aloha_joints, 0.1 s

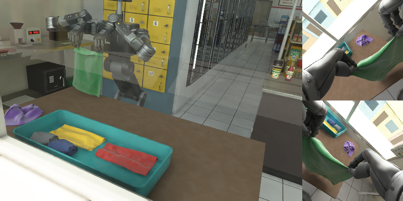R joints 95 31 -70 128 64 -103 81, 393 -57 1139, 8 1 -100, 99 14 8, 0, tips 17 37 125, 21 51 126, 6 50 125, -12 47 122, -28 49 110. L joints 77 37 -49 132 60 -111 66, 394 122 1138, 8 -1 -100, -99 14 -8, 0, tips 14 -40 125, 22 -53 126, 1 -50 126, -12 -47 122, -28 -49 109. Torso joints 332. Base. Camera 1634 1128 1463, -83 -40 -38, -46 88 9
[1.352, 0.650, -0.851, 2.304, 1.044, -1.938, 1.149, 0.00, 0.014, -0.040, 0.125, 0.022, -0.053, 0.126, 0.001, -0.050, 0.126, -0.012, -0.047, 0.122, -0.028, -0.049, 0.109, 1.654, 0.547, -1.213, 2.230, 1.116, -1.789, 1.407, 0.00, 0.017, 0.037, 0.125, 0.021, 0.051, 0.126, 0.006, 0.050, 0.125, -0.012, 0.047, 0.122, -0.028, 0.049, 0.110, 0.332, 0.000, 0.000, 0.000]

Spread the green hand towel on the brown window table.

[1.426, 0.670, -0.875, 2.317, 1.123, -1.945, 1.203, 0.00, 0.020, -0.079, 0.104, 0.019, -0.028, 0.114, 0.005, -0.040, 0.120, -0.012, -0.047, 0.122, -0.028, -0.049, 0.109, 1.724, 0.550, -1.234, 2.239, 1.184, -1.772, 1.440, 0.00, 0.020, 0.074, 0.106, 0.019, 0.029, 0.115, 0.005, 0.041, 0.120, -0.012, 0.048, 0.122, -0.028, 0.050, 0.109, 0.333, 0.000, 0.000, 0.000]
